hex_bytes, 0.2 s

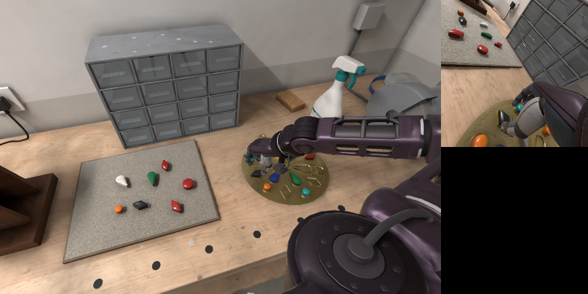R 100 484 386, 0 100 0, -73 0 68, 22, tips 14 16 105, 13 62 105, 6 38 57, -9 34 50, -19 34 46. Base. Head -43 46. Camera 1407, 0 72 69, 100 0 0

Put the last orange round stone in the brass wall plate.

9A494C74983A814796BBB8008008007FE7ED80D8007F18268017F982D80B7EE826800800800800800
